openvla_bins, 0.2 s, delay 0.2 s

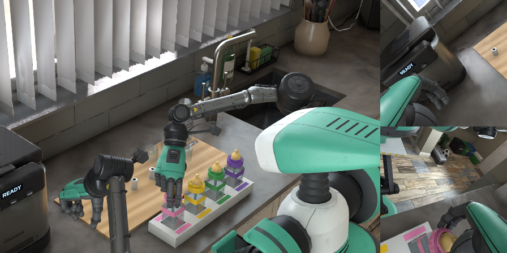R -40 188 1652, -7 86 51, -10 50 -86, 45, tips 11 15 124, 25 74 125, 6 77 126, -10 42 56, -22 41 51. L -235 207 1396, -6 86 51, 77 37 -52, 34, tips 15 -22 124, 23 -71 125, 6 -71 125, -10 -40 66, -22 -39 59. Base. Camera 1131, 7 -86 -51

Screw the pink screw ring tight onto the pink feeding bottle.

128 116 125 134 61 88 164 129 129 128 128 128 128 128 127 128 128 128 130 129 127 131 128 128 128 128 128 128 90 128 128 128 128 128 128 128 128 128 128 128 128 128 128 128 128 128 128
